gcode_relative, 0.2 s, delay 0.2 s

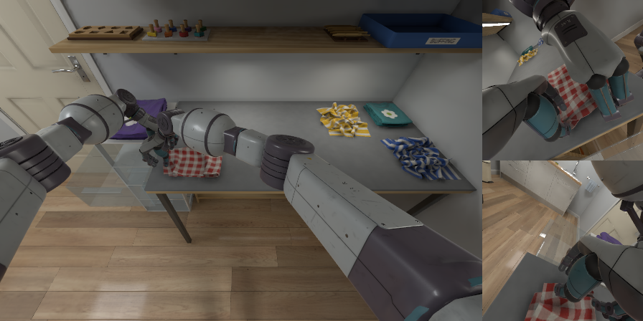R 712 363 849, 0 0 -100, 11 99 -1, 30, tips 21 33 153, 30 83 154, 6 83 154. L 824 365 849, -1 -1 -100, -2 100 -1, 30, tips 21 -33 153, 30 -83 155, 6 -83 155. Base. Head 0 49. Camera 161 0 1495, 66 0 -75, 0 -100 0

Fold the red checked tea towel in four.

T1 G91 G1 X-1.8 Y-7.9 Z-1.1 A-0.9 B-0.1 C0.8 S53.7
T1 M100 (thumb) -0.1 -1.8 0.0
T1 M100 (index) 0.0 1.9 0.0
T1 M100 (middle) 0.0 1.6 0.0
T2 G91 G1 X0.0 Y-1.0 Z-2.4 A-0.5 B0.0 C0.0 S53.9
T2 M100 (thumb) -0.1 2.1 0.0
T2 M100 (index) 0.0 -1.9 0.0
T2 M100 (middle) 0.0 -2.3 0.0
